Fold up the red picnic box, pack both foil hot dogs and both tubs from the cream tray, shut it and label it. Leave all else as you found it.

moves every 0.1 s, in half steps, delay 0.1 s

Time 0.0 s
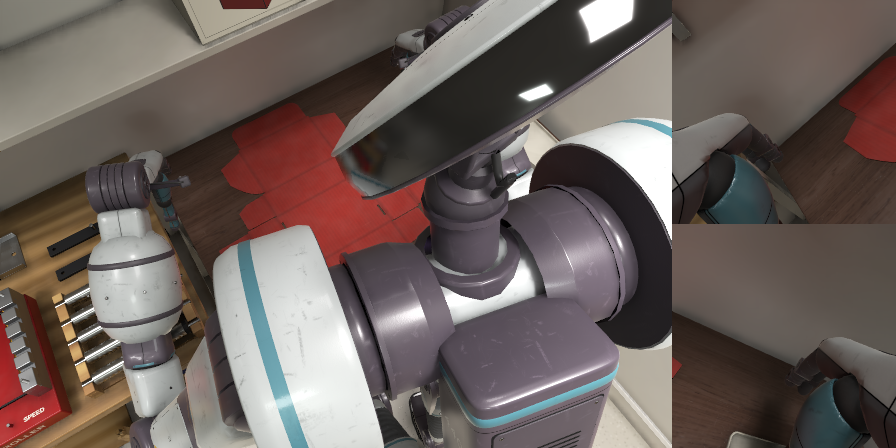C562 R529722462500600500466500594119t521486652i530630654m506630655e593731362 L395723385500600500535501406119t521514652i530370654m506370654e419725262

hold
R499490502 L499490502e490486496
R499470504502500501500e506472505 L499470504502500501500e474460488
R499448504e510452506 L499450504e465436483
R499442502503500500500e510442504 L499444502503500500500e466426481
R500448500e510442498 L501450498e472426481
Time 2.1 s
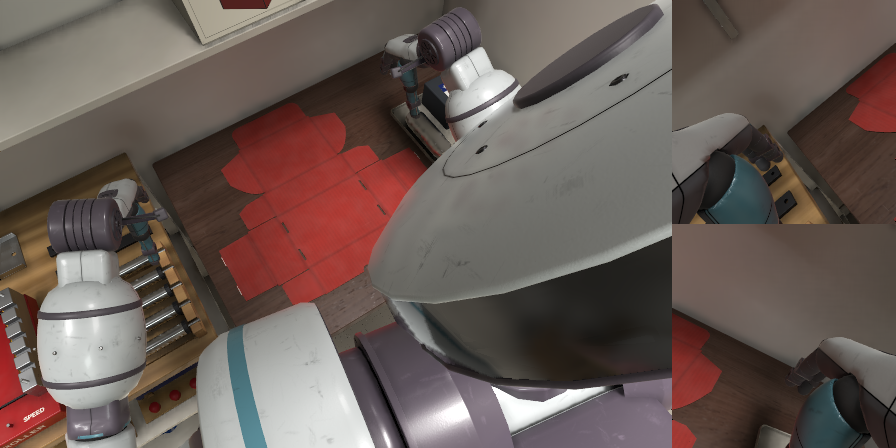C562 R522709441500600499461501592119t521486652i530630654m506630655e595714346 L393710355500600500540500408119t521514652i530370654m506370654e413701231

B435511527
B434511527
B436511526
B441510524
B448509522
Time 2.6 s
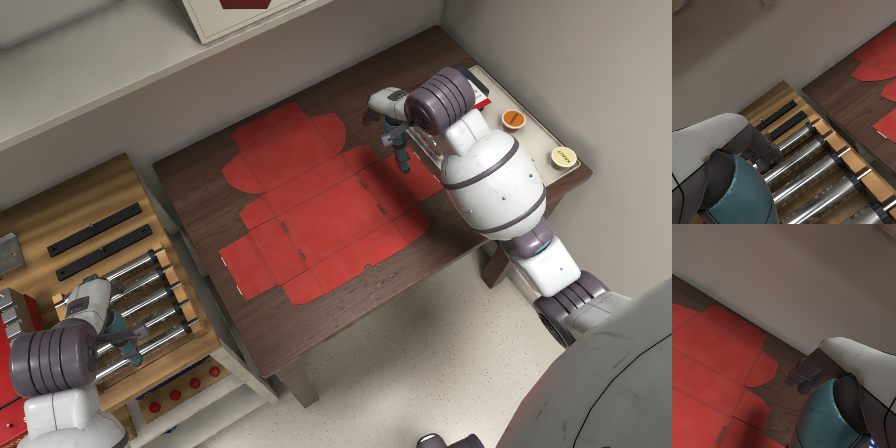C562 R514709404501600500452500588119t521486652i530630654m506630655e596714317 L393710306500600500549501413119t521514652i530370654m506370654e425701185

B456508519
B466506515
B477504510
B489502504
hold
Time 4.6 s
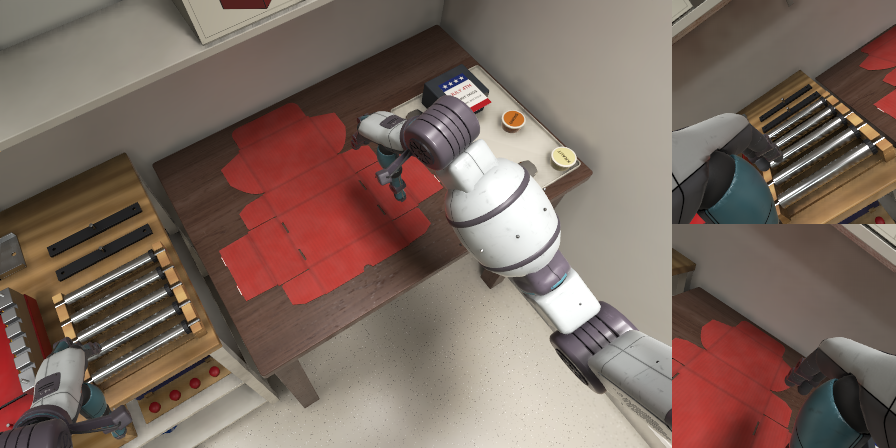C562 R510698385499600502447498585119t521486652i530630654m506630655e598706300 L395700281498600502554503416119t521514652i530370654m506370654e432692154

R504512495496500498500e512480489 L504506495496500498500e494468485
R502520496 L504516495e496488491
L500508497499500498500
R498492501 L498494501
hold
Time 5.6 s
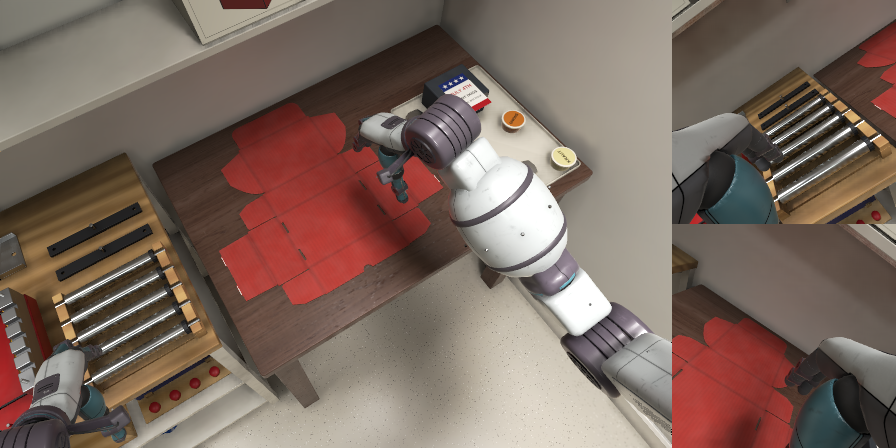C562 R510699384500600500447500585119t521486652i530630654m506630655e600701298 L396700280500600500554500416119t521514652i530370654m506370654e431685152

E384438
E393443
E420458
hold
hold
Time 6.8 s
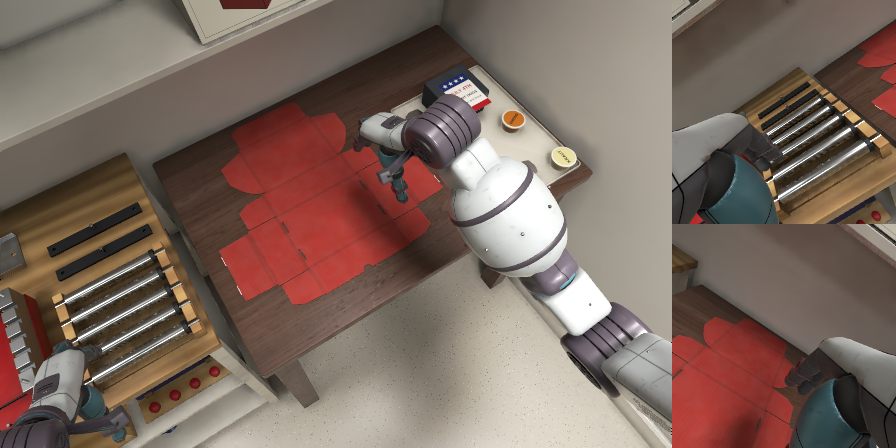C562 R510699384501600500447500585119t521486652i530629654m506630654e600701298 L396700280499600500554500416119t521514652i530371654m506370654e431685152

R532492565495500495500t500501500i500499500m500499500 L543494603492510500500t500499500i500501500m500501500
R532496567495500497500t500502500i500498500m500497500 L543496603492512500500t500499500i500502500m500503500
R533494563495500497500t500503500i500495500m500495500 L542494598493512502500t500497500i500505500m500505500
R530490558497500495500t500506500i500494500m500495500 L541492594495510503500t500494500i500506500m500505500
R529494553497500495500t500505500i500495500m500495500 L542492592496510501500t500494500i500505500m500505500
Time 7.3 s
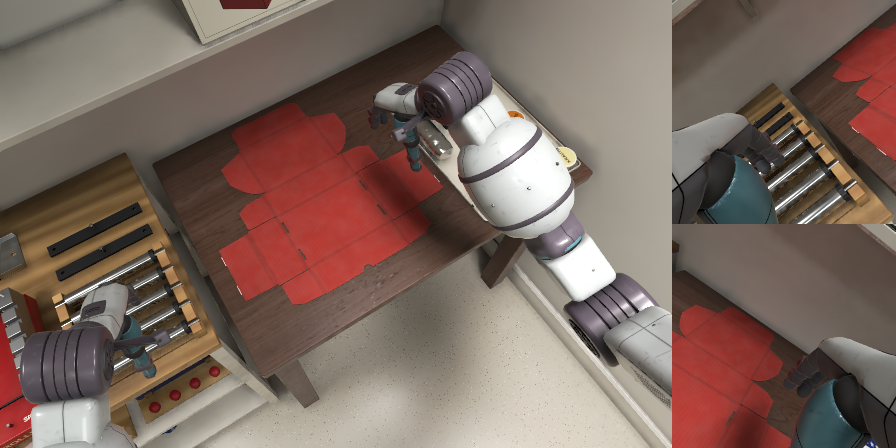C562 R519697401505600495447507585110t522493653i530622655m506624654e601694308 L407699306498600493545494411110t522508653i530378655m506376654e428687178

R527504553497500495500t500505500i500496500m500495500 L543494594494510500500t500495501i500503501m500502500
R520518551497500495500t500504500i500496500m500495500 L542494598494512500500t500482502i500512501m500507500
R515530545497500495500t500506501i500496501m500498500 L542496598494512500500t500497500i500503500m500503500
R508542539497500495500t500519501i500488501m500494500 L539502593496510501500t500500499i500501499m500505500
R503552534499500496500t500503500i500497500m500497500 L536512588496510501500t500502499i500499499m500502500
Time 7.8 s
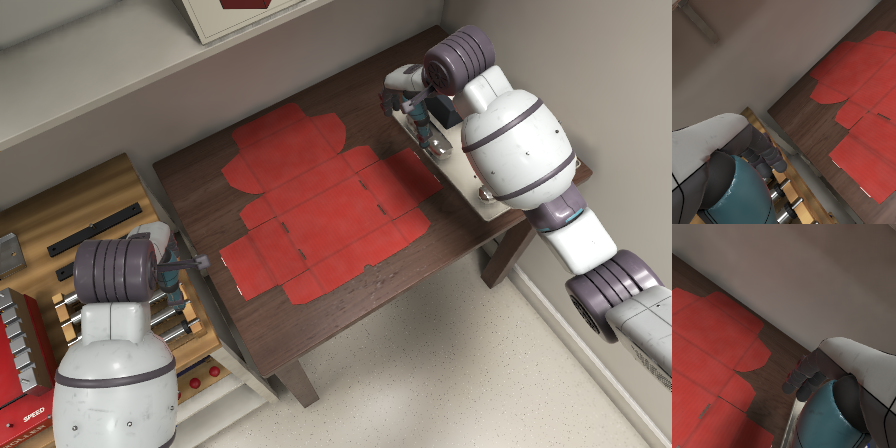C562 R525702414510599492447512584094t522502654i530615655m506618654e600688316 L418698331497599486536488408090t522495654i530387655m506383654e430685206

R500558529499500496500t500500499i500499499m500495500 L529528584496510501500t500486501i500510501m500507500
R500558529497498495500t500501500i500500499 L524542581496510501500t500499500i500502500m500502500
R500560531497498495500t501517500i500490501m500494500 L519558576495510503500t500499499i500502500m500504500
R500562531497500495500t500501500i500498500m500498500 L516568573495510503500t500501499i500502499m500505500
R499562527499500496500t500499499i500498500m500496500 L514576570496510501500
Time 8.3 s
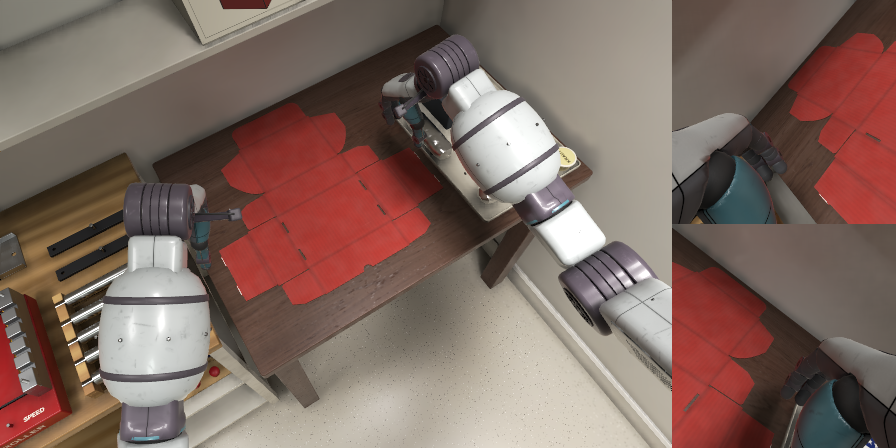C562 R525717422516598488447518583071t522516654i530605655m506610654e597686319 L425708352495598480528482406082t522492653i530391655m506389654e436682227

R498560522499500496500t499497499i500498499m500495500 L511576567496510501500t500496500i500505500m500505500
R500564515499500498500t500502500i500496500 L510582556498508501500t500496500i500505500m500505500
R499566510t500504500i500495500m500495500 L508586546500506500500t500496500i500505500m500505500
R501566504t500504500i500495500m500495500 L505594526t500496500i500505500m500505500
R500562500i500497500m500495500 L501592513t500496500i500503500m500504500
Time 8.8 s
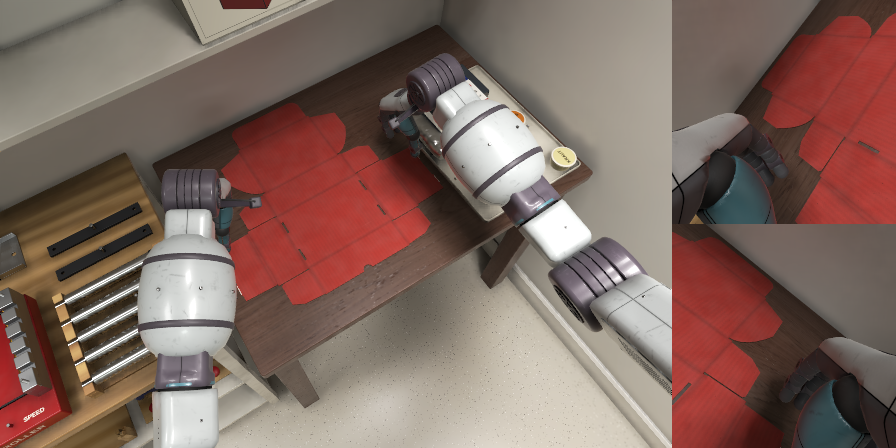C562 R525734426518597486448522583067t522515653i530601655m506604654e593685320 L428729368493597476521478405069t522487653i530398654m506397654e444679242

R501550498t500508500i500495500m500498500 L499572502t500492500i500506500
R499534498t499500500i500499500m500499500 L499544498t501481498i500512499m500506499
R500524500t500499500i500501500m500499500 L499528498t499500500i500499500m500501500
R500524500t500497500 L501528496t499506500
R500518500 L501520498
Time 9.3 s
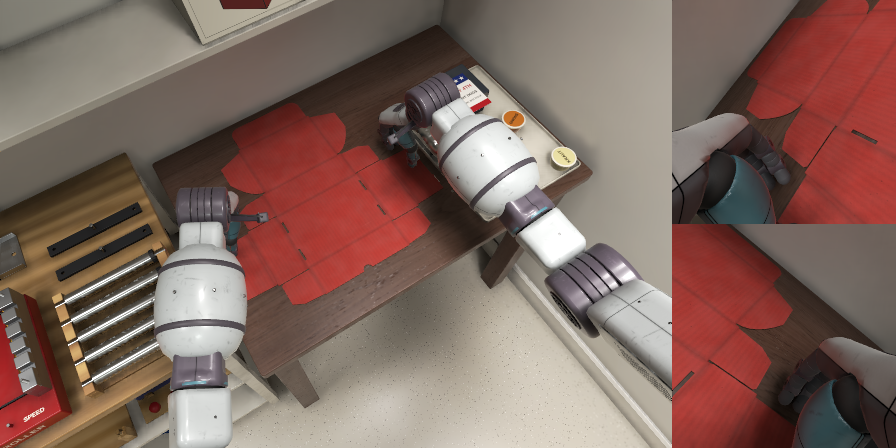C562 R526745426518597487448521583061t521518653i530598655m506600655e592686318 L428744369493597477521479404053t522477653i530405654m506402654e448682243

hold
R501510498499500498500 Li501495501
Ri501502500 Li501494501
R502510499 L501510498
R509508490i501503501 L507508489i501493501
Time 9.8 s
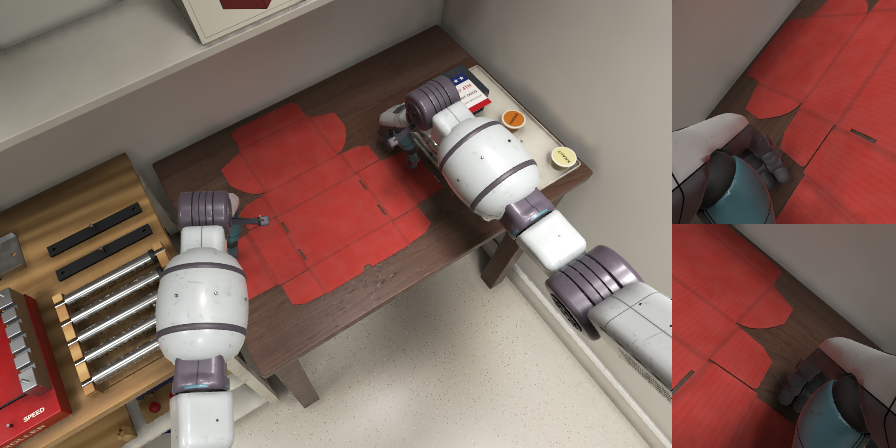C562 R525745426518598488448519583062t521517653i529598654m506600655e592687317 L428744369493597478521480404059t521483653i529405654m506401654e449682243

R516506477 L515506481i501492501
R523506469 L521506475
R527508462i501497500 L525506469496500501500i502497500
R531508453i500495500 L525506461i502500500
R538506444i500494500 L526506455i502503500
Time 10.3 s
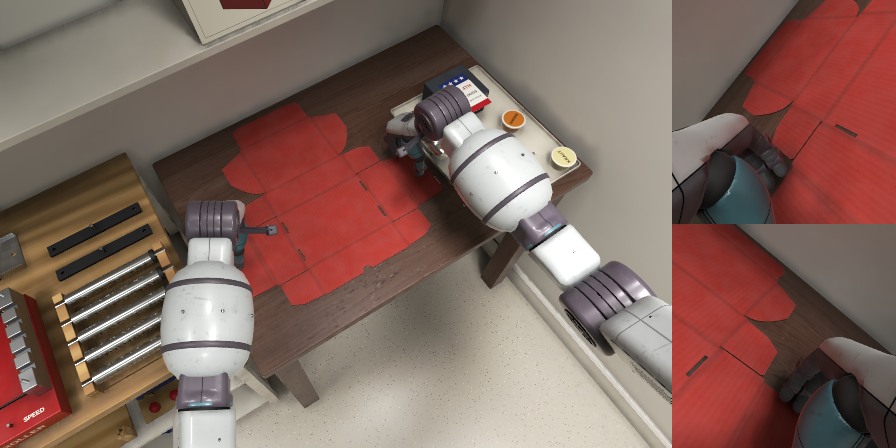C562 R530745419517598489448519583064t521517653i530603655m506600655e598691313 L432743363492598479521481404065t521483653i529395655m506401654e449686237

R542506435 L531506446i501505500
R546506429i500495500 L535506437i501506500e494522445
R546506428 L539506432i500506500
R546506428 L539506432
R546506428 L539506432i500504500
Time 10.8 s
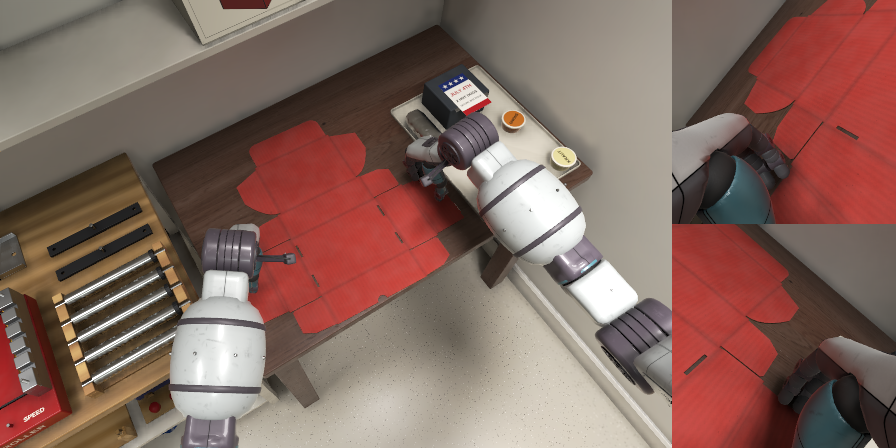C562 R541745402517598489448519583062t521517653i530598655m506599654e613699300 L442744348492597479521481404062t521483653i531400655m506401654e448693222

R548506430 L541504432i500503500
R545506433i500499500 L541504432
R539506438 L540504436i499501500
R532506449i500501500 L534504441
R528506458 L531504446i499500500
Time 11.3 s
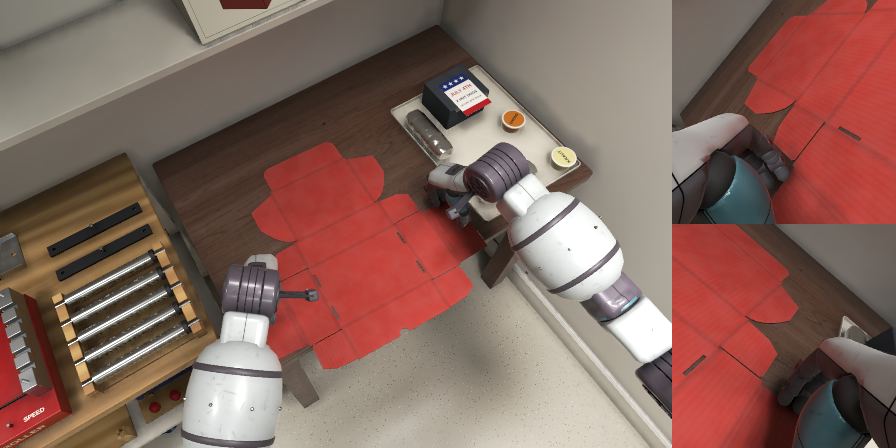C562 R552745385517598488448519583061t521517653i530597655m506599654e628703286 L452744331492597479521481404061t521483653i530403655m506401654e449699207

R524506465 L526504455i500499500
R521506468i500501500 L522504464
R514506479 L518504470
L518504472
Ri500501500 L511504482
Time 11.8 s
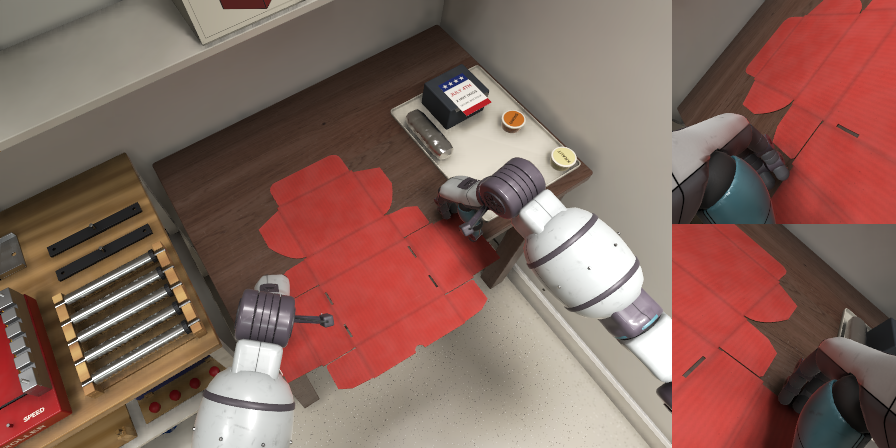C562 R556745378518598488448520583062t521517653i530598654m506600655e635703279 L458744321492597478521480404061t521483653i530401654m506401654e451702197

hold
Ri500502500
Rm499499500
R503502495500500500500 L502500499498504499500i500500501
R512478478508494510500i500503501m500498500 L506482502501516498500
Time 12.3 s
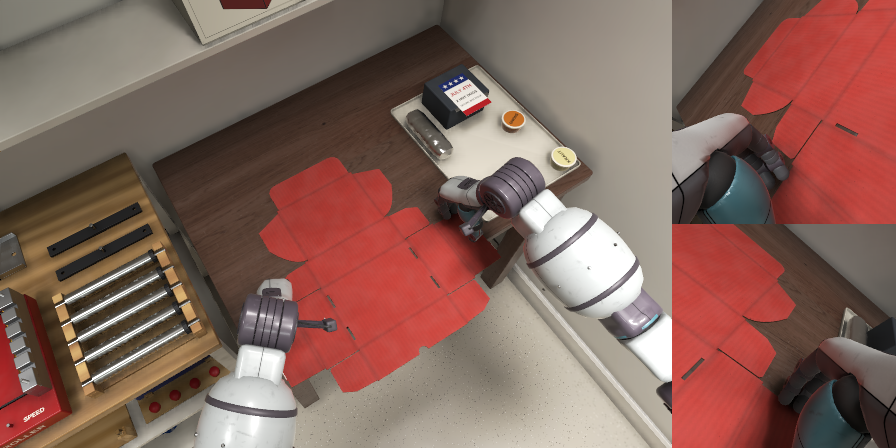C562 R556745378518598488448520583062t521517653i530598654m506600655e634703279 L459744320492597478521480404062t521483653i530401654m506401654e451702195

R520454458515490521500 L511464505502528494500
R520448435522488527500i500500501m500499500 L522460512503534495500
R515462419524488527500i500498500m500501500 L534476519503536495500i500500499
R509476411522488527500e562494376 L543492526504536493500
R507482413522488527500e556488374 L547498533504536493500
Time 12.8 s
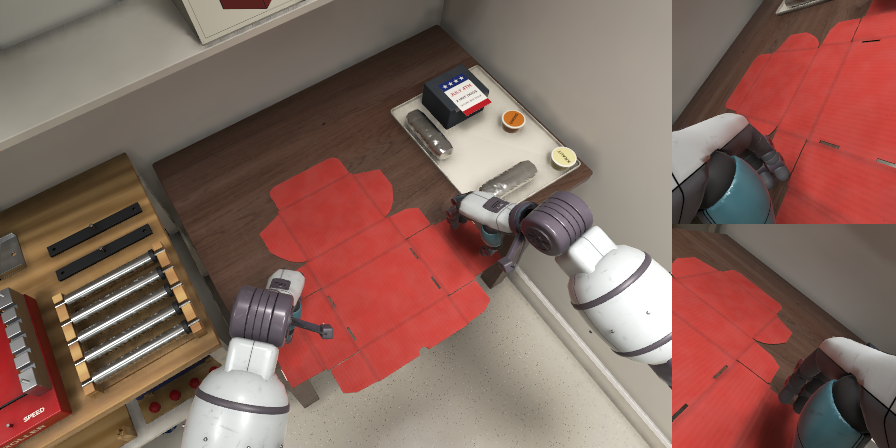C562 R559735364499600505439495579062t521517653i530600655m506599655e649703261 L465737323490598482494482402061t521483653i530401655m506401654e446699197

R505486412522488527500e558478375 L549502534503534495500
R507490411522488527500e561466380 L549504532503534495500
R505488410523486529500e565454389 L549502534506536493500
R503490410523486529500e570442403 L549504532506536493500
R499494413523488529500 L549504532504534493500
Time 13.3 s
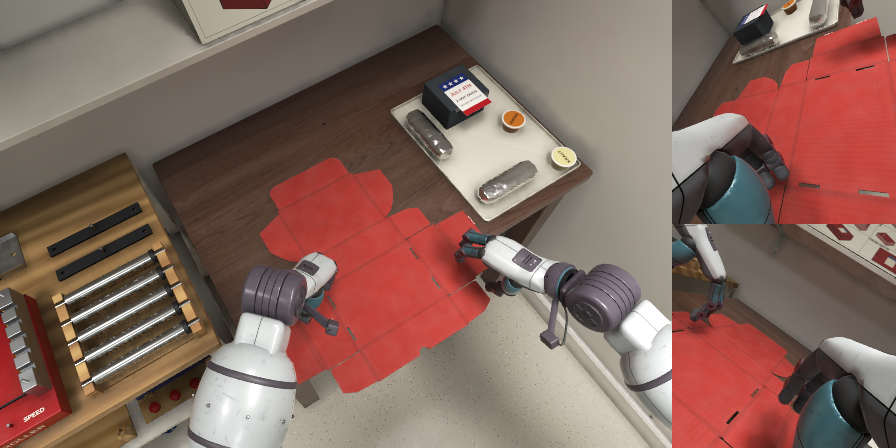C562 R559731341473593524435464567062t521517653i530599655m506599655e664696229 L478737332490599490461486409062t521483653i530401654m506401654e445697206

R492500415523488529500 L549500534504534493500
R481514418521486528500 L549504532503536495500
R468524425521486528500 L548506531505536495500
R459534437521488528500 L549502534506534493500
R453544444521488528500 L547504533504534493500
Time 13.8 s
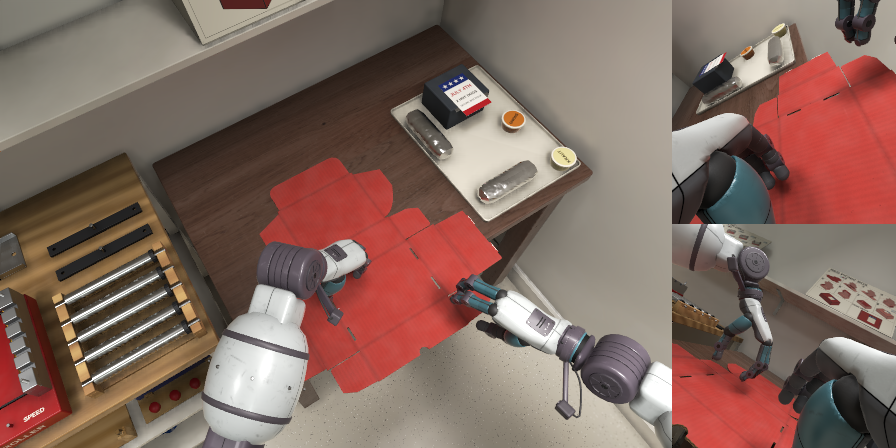C562 R553733321448577538441436550062t521517653i530599655m506599655e682680220 L491738341492600497433492426062t521483653i530401654m506401654e447694217

R448548449523486529500 L549506534504534493500
R446550453523486529500 L549512534503532495500
R446552454522486527500 L542522528503524497500
R447548459520486524500 L530530518502512499500
R452528485512490516500 L522536512501504498500
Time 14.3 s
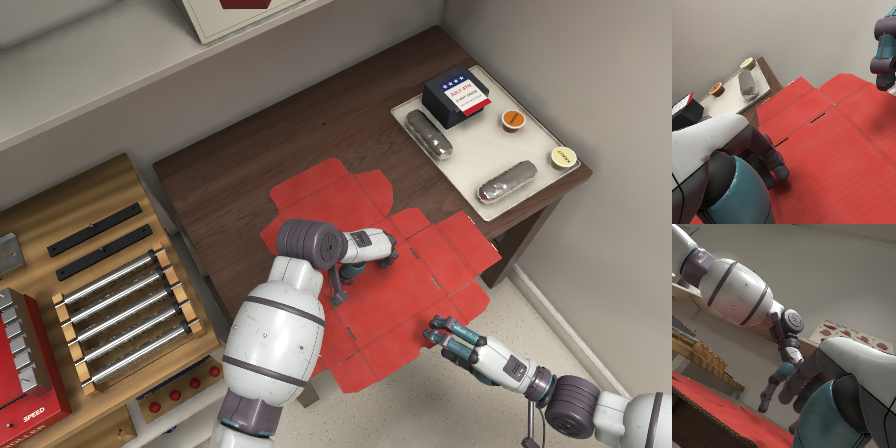C562 R539744309428552545456415528062t521517653i530599655m506599655e681682237 L503741350495600501416497446062t521483653i530401654m506401654e452692230

R457508515 L518534509
R462498533 L511522507
R468494533498498499500 L504514501
R483478518498496499500 Li500495501
R495456505500494500500 Li500494501m500499500
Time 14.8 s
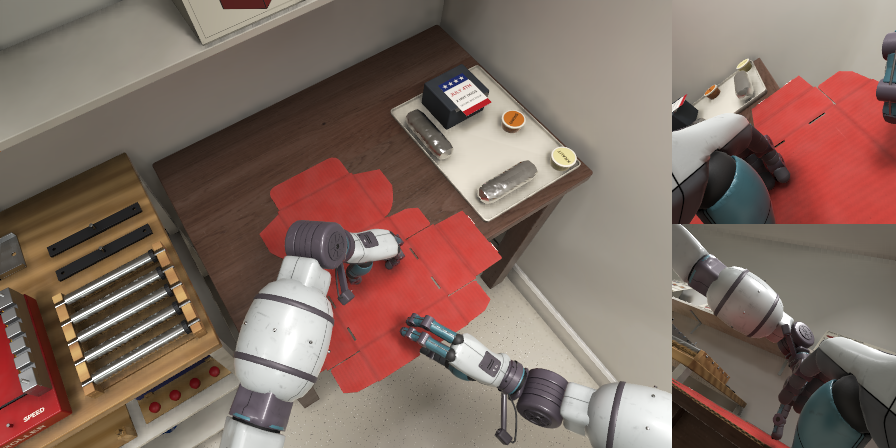C562 R528745313423547544459412524062t521517653i530599655m506599655e672690244 L507745352497600502415498447059t521483653i530405654m506402654e456693232

R497444505500492500500 Li500493501
R493442512500490500500 Li500491501
R487448524500490500500t500504500
R480454534500490500500 Li501489501
R474460545500490500500t499508500 Li501488502
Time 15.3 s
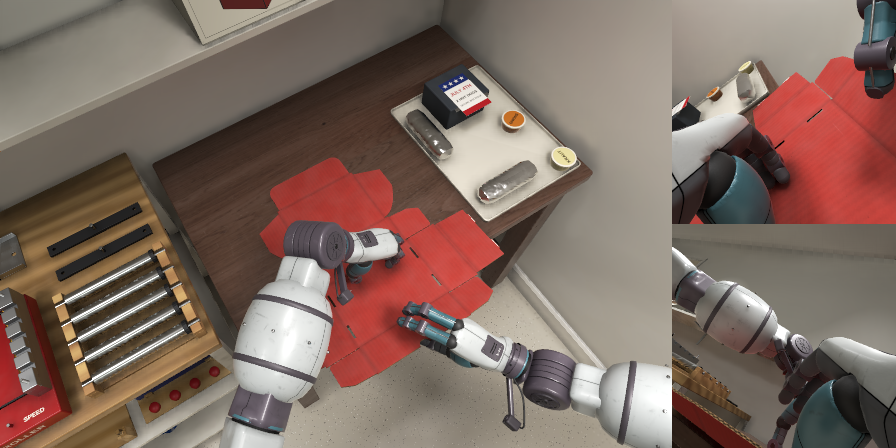C562 R527732315421548538457412521068t523511653i530599655m506599655e677685252 L507744352498600503415500447059t521483653i529406654m506401654e455693232

R470470552501490498500t498510500 Li501487502
R467484555501490498500t497511500 Li501486502
R466494557500490500500t496512500 Li502487501
R466506557500488500500t496513500 Li502487501
R470514552501490498500t494513499 Li503492500
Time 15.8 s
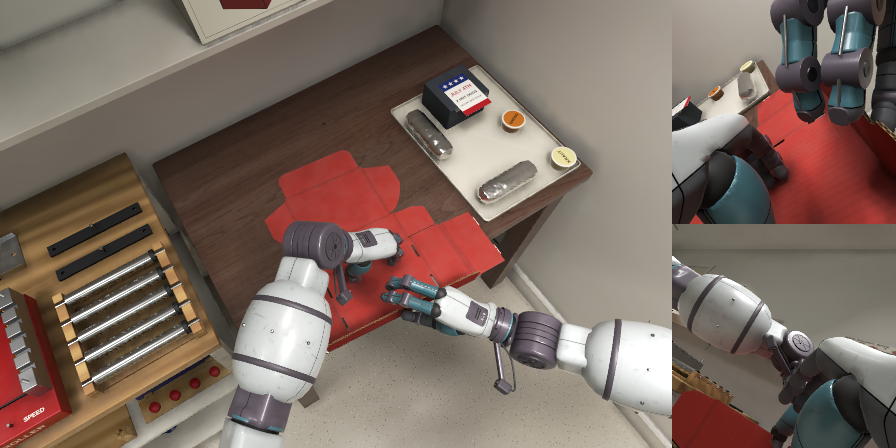C562 R519728326418549530454413518064t525514654i530599655m506599655e674684268 L507745352498600503415500447065t521483653i529395655m506401654e455693232

R481514534 Li503498500
Li502501500
R497502503502498501500t496503499 Li502502500
Rt496501499 Li502504500
Rt497499500 Li502506500
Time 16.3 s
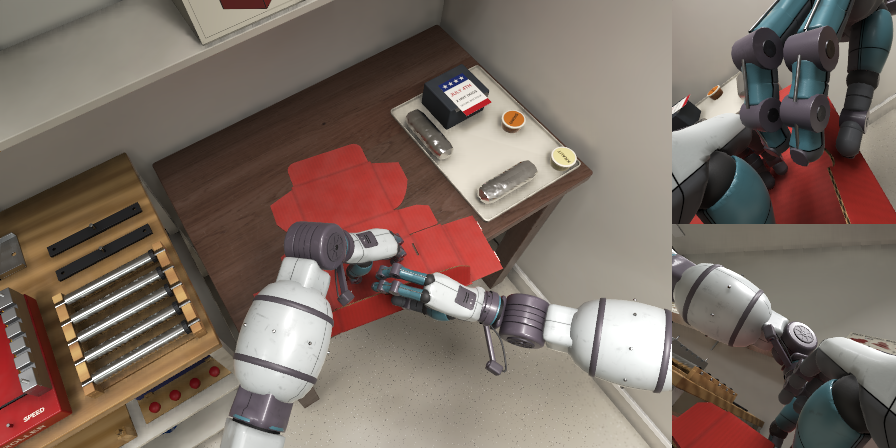C562 R516730331418550526452414516056t521523653i530599655m506599655e670683278 L507745352498600503416500446066t521483653i530392655m506401654e456693232

R500500506502502501500t497498500 Li501507500
R503490505502514501500t497496500 Li501508500
R510478503501526502500t496496500 Li501509500
R513472499501530502500t496496500 Li500510500
R516472502499530502500t497497500 Lt501498500i500505500
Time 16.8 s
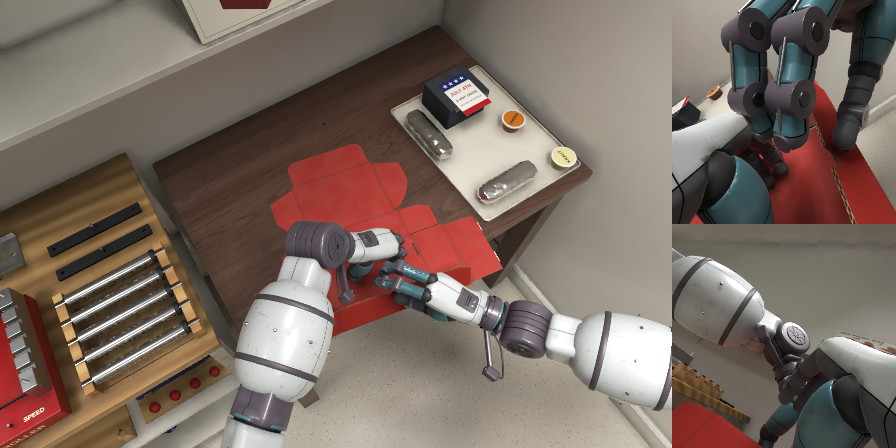C562 R517726332421550536455413521060t520519653i530599655m506599655e670687268 L507745352498600503415500447065t521483653i531395654m506401654e456693232

R524476511487522503500t498498500 Lt501491500i499507500m500503500
R535482518474514503500 Lt501484498i499511499m500505499
R540484521467510506500t499499500 Lt501486498i500512499m500505499
R540486521465510507500 Lt500496500i500510500m500501500
R537484518465508507500t502500500 Lt499514502i500502501m500495501
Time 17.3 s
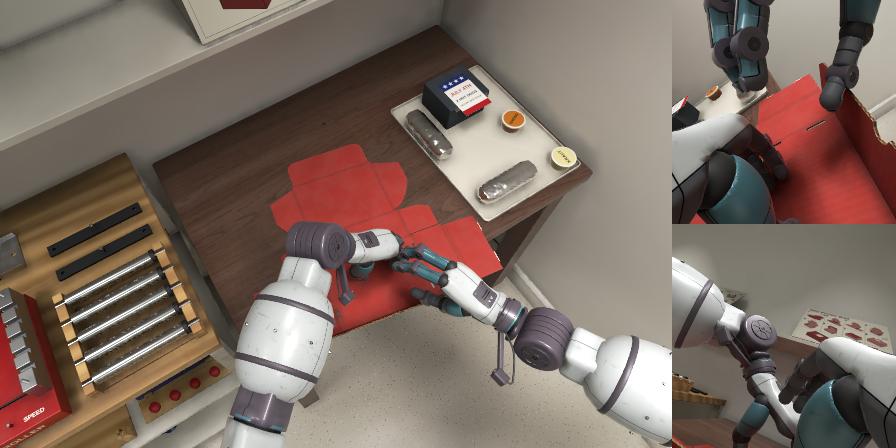C562 R525721335425555537462419545063t519516653i530599655m506599655e670692247 L507746352498600502415499447045t522468651i530400654m506406653e456693232

R537484518465508505500
R536484522465508505500t502501500
R534488528465510505500
R532490534465510505500 Li501503500
R530494535464508505500e463526461 Li501504500
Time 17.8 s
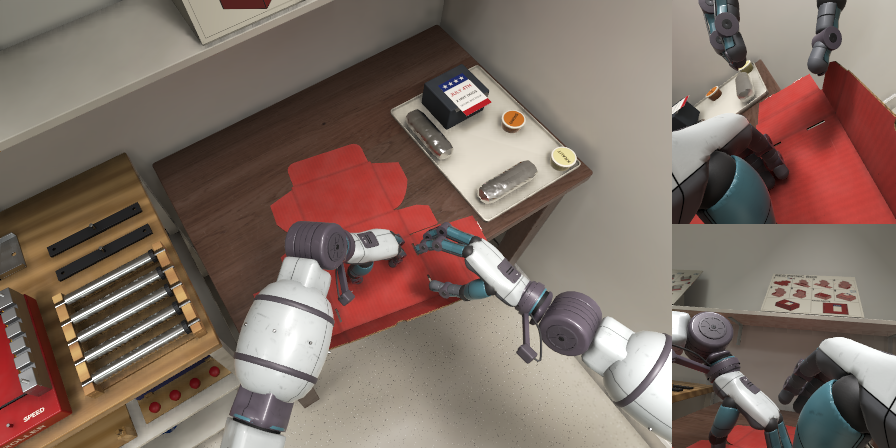C562 R535717341424561524471436571062t521517653i530599655m506599655e670692238 L507745352498600502415499447063t521483654i530399655m506401654e456693232

R525496540465508505500e452532471
R520500543465508505500e448536478
R517504544464510505500e446534492
R515502545465510505500e447532504 Li500505501
R512504547465510505500
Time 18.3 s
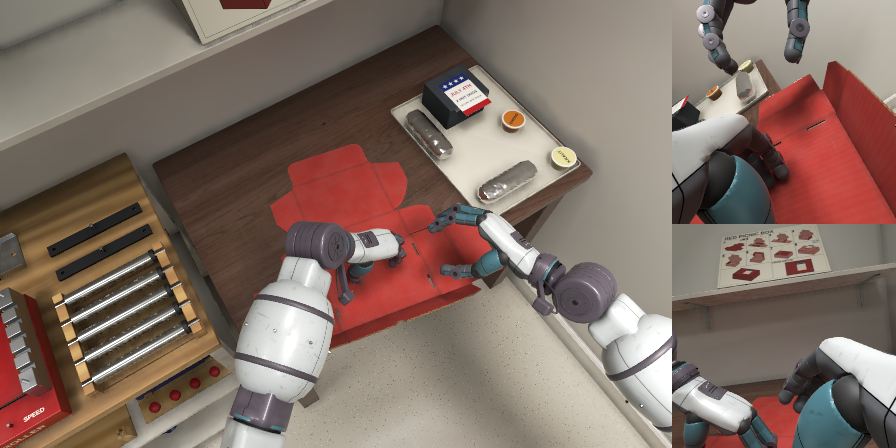C562 R541716351422562509480462590062t521517653i530599655m506599655e659699233 L507745352498600503415499447063t521483654i530399655m506401654e456693232

R510508546464508505500 Li500505500
R506508547465508505500 Li500505500
R505508549465508505500 L495510495
R506510547465508505500 L504492476502504509500
R508508548466508503500 L513474458507510514500
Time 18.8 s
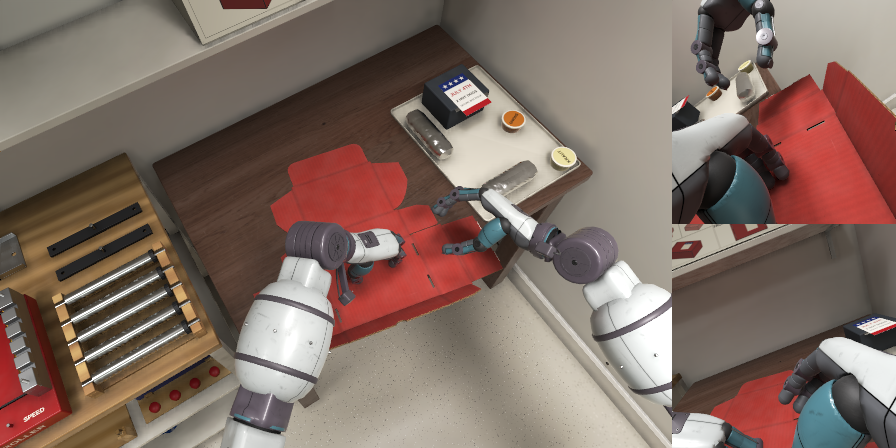C562 R543718362419558494488493599062t521517653i530599655m506599655e649705240 L507745351497600503415499447062t521483654i530401655m506401654e456693232

R507508545466508503500 L521466452512514516500i500500499
R508508546464508505500 L523474454516516517500i500497500
R508512546464508505500 L523490454516516519500
R508510546466508503500 L522494456516516519500i500498500
R507510545466508503500 L521510454513514514500
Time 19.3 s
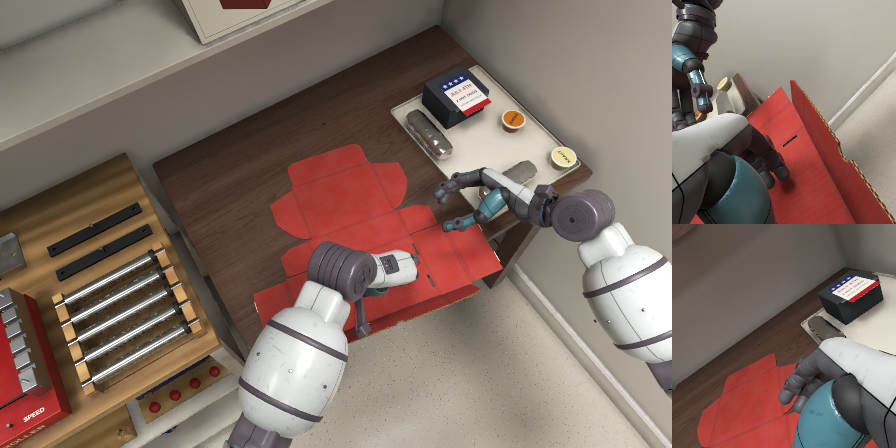C562 R545720374415549482494525597062t521517653i530599655m506599655e644706255 L512739340483597517410491458062t521483654i530402655m506401654e451695222

R507512543464508505500 L521528454510512511500
R505514543464508505500e475498553 L513528468508508508500
R505512545466508503500 L507514489509504506500
R500516546466508503500 L501508496507502504500
R496518545465508505500 L501506498509502505500
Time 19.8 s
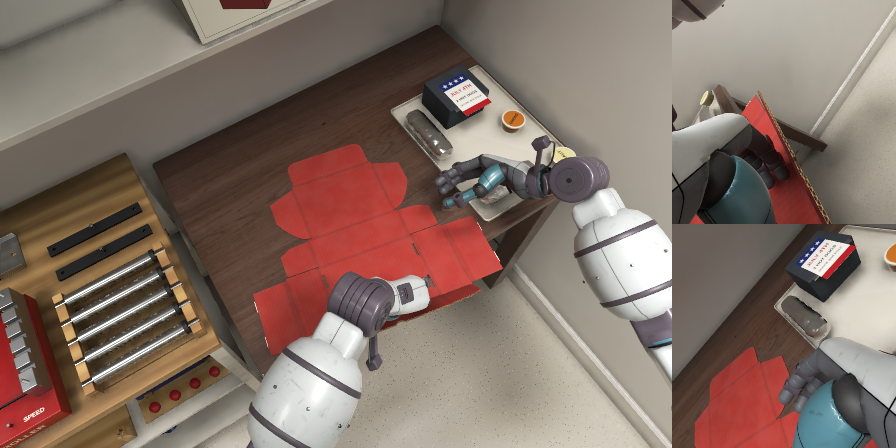C562 R546723386411538474499555584062t521517653i530599655m506599655e638705269 L515743333476593528408487464062t521483654i530401655m506401654e449697214

R491520541464508505500 L503504497511502507500
R488520536464508503500 L503504497511502507500
R481522532466508503500 L501506496509502506500i500499500
R474526526465508505500 L501506498509502506500
R469528523465508505500 L501506498511500507500
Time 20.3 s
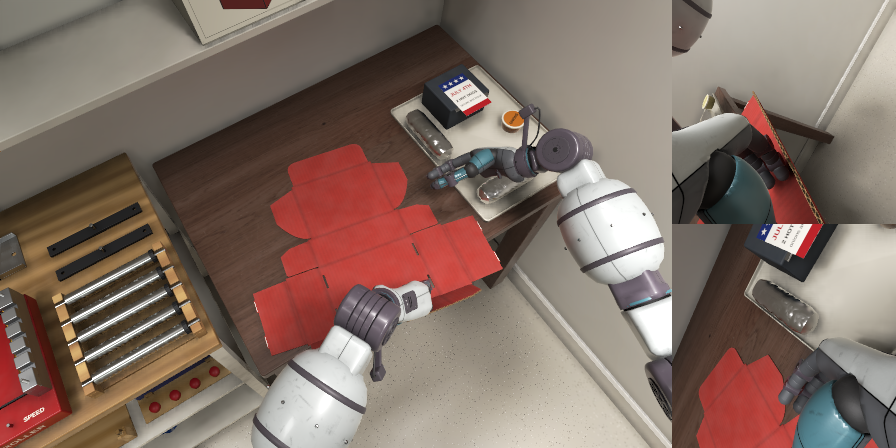C562 R542727395407523470501579561062t521517653i530599655m506599655e630703284 L515743332472589536408485464062t521483654i529402655m506401654e449698211

R472526521468508504500 L501506498511500507500
R482516514479504501500
Li501498500
L500504500499500502500
hold
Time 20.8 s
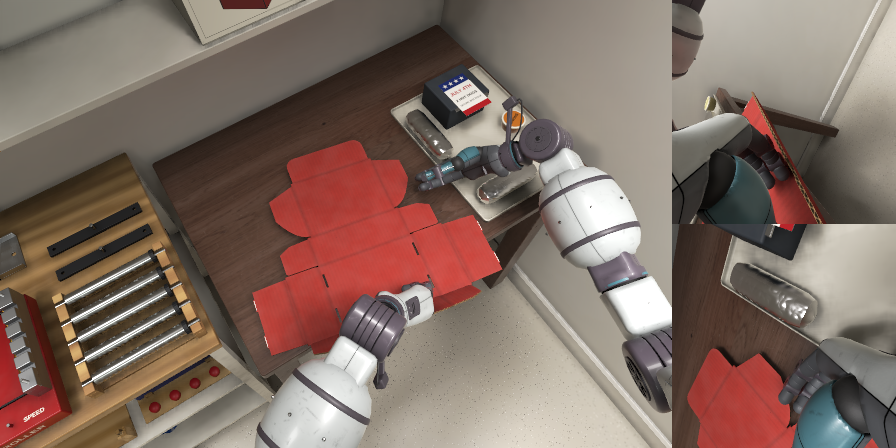C562 R537731399406515470500589545062t521517653i530599655m506599655e622701292 L516743332469585542408484464062t521483654i530402654m506401654e449699208

hold
Li500497501
L494492509498492499500
L485468525495480497500
L475450539491470494500i500499500
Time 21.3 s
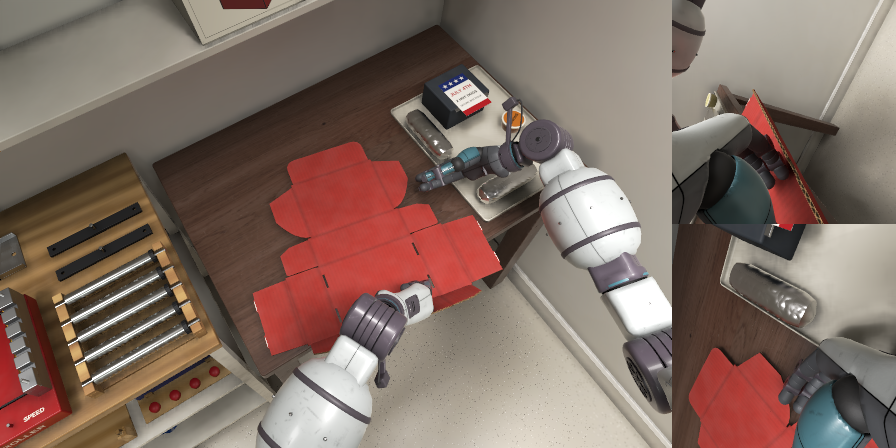C562 R537731399406516470501589545062t521517653i530599655m506599655e623701292 L515742333468586540410484460063t521483654i530399655m506401654e450699208

L466450541492466492500i500501500
L453460535492464492500
L445466529492464492500
L436474522494464492500
L432484513494466492500
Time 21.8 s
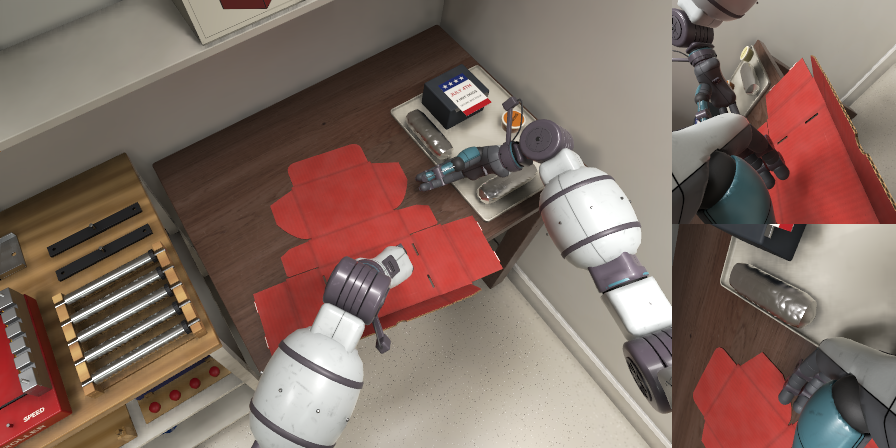C562 R537731399406516470501589545062t521517653i530599655m506599655e623701292 L503731342465591522425487435063t521483654i530400655m506400654e453699215

L430492506492466492500
L427496501491466494500
L426500497493466494500
L427500495494466492500
L427500495494464492500
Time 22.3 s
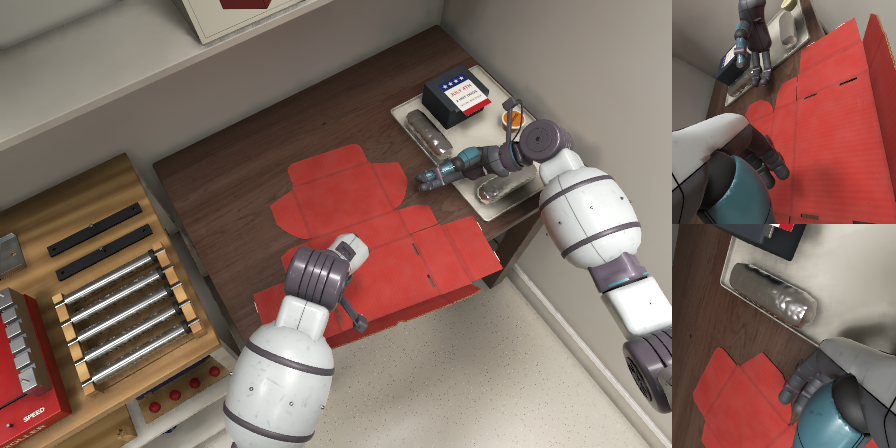C562 R537731399406516470501589545062t521517653i530599655m506599655e623701291 L484729342469595505448488416063t521483654i530400655m506400654e452699214

L426500497491464494500
L429502495491466494500
L428504497494466492500
L429512495494466492500
L428518497491466494500
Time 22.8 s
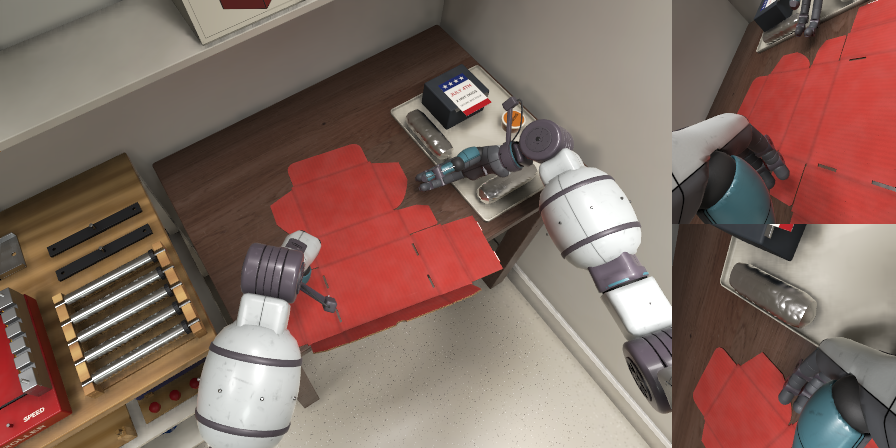C562 R537731399406516470501589545062t521517653i530599655m506599655e623701291 L465730340478597490476485404063t521483654i530400655m506400654e451698213

L436530499491466494500
L448546503494466492500
L466552503495474495500
L485544502
L501530498499496502500
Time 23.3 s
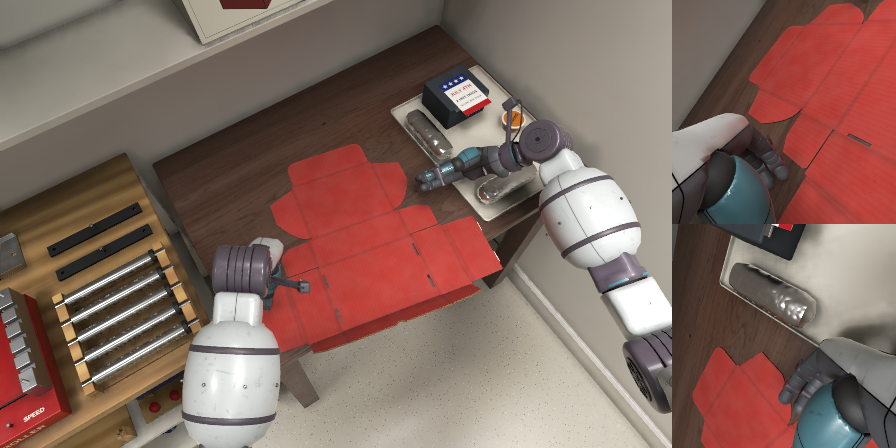C562 R537731399406516470501589545062t521517653i530599655m506599655e623701291 L452740340489597479502479402063t521483654i530400655m506400654e453699214

L507524489
L510516480
L511506468500498500500
L514506456500494500500i500501499
L515506450498488499500
